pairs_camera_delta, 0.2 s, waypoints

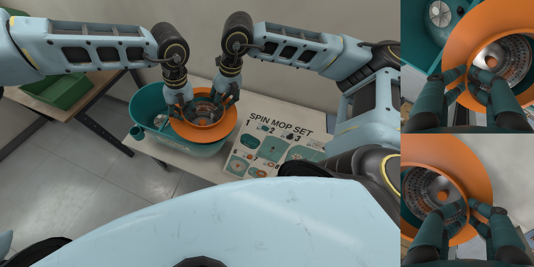R 82 -110 488, 0 48 88, 96 -26 14, 0, tips 18 -7 131, 19 7 131, -19 7 131, -19 -7 131. L -63 -72 468, 0 47 88, 96 -25 13, 0, tips 18 7 131, 19 -7 131, -19 -7 131, -19 7 130. Base. Camera 613, 0 -47 -88

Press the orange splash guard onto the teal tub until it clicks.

R: position x=+0 y=+1 z=+2 rotation rx=+0.3 ry=+0.2 rz=+0.5 grip=+1 thumb thumb_x=+1 thumb_y=+14 thumb_z=-7 index index_x=+1 index_y=-21 index_z=-12 middle middle_x=+0 middle_y=-22 middle_z=-13 ring ring_x=+1 ring_y=+21 ring_z=-11 | L: position x=+0 y=+2 z=+2 rotation rx=+0.2 ry=+0.1 rz=+0.1 thumb thumb_x=+0 thumb_y=-14 thumb_z=-6 index index_x=+0 index_y=+21 index_z=-12 middle middle_x=+0 middle_y=+21 middle_z=-12 ring ring_x=+0 ring_y=-20 ring_z=-12 | base forward=+0 left=+0 turn_left=+0.0
